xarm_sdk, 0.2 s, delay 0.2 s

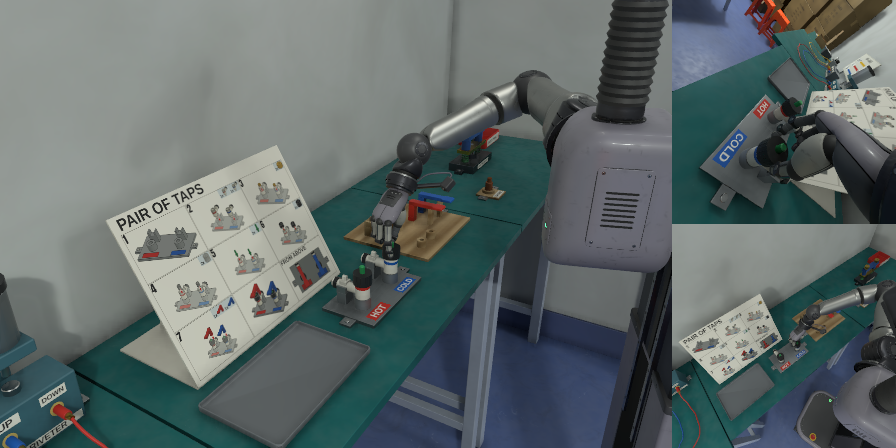R 392 -167 85, 1 1 -100, 41 91 1, 14, tips 2 21 105, 25 57 106, 6 37 58, -8 36 51. Base. Camera 228 861 639, 23 -87 -43, -97 -25 -3
arm.set_servo_cartesian([392.1, -167.2, 84.5, 179.2, 0.3, 156.0])
arm.set_gripper_position(148)
arm.move_thumb(1.8, 20.5, 104.7)
arm.move_index(24.7, 56.8, 105.7)
arm.move_middle(5.7, 37.5, 58.2)
arm.move_ring(-8.3, 35.6, 51.3)
base.move(0.0, 0.0, 0.0)

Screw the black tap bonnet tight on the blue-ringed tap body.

arm.set_servo_cartesian([392.0, -167.4, 84.6, 179.2, 0.3, 156.0])
arm.set_gripper_position(37)
arm.move_thumb(15.0, 27.0, 102.7)
arm.move_index(13.4, 49.8, 103.7)
arm.move_middle(5.7, 37.5, 58.3)
arm.move_ring(-8.3, 35.6, 51.4)
base.move(-0.1, -0.1, 0.0)
